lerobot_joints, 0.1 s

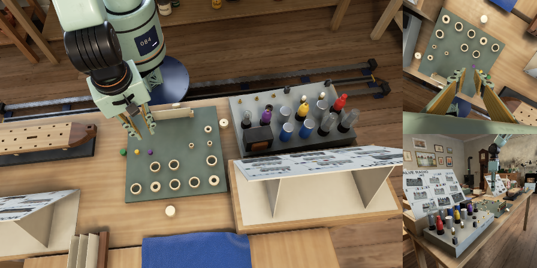R joints 30 31 108 2 41 -13, 656 -352 170, 1 2 -100, -30 -95 -2, 29. Torso joints 11. Base. Camera 1109 -458 880, -39 27 -88, 68 73 -8
{"j1.pos": 29.8, "j2.pos": 31.1, "j3.pos": 107.6, "j4.pos": 1.7, "j5.pos": 41.2, "j6.pos": -13.5, "grip.pos": 16, "t1.pos": 11.5, "forward.pos": 0.0, "left.pos": 0.0, "turn_left.pos": 0.0}

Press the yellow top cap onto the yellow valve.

{"j1.pos": 32.6, "j2.pos": 33.3, "j3.pos": 109.2, "j4.pos": 0.0, "j5.pos": 37.4, "j6.pos": -11.5, "grip.pos": 16, "t1.pos": 11.4, "forward.pos": 0.0, "left.pos": 0.0, "turn_left.pos": 0.0}
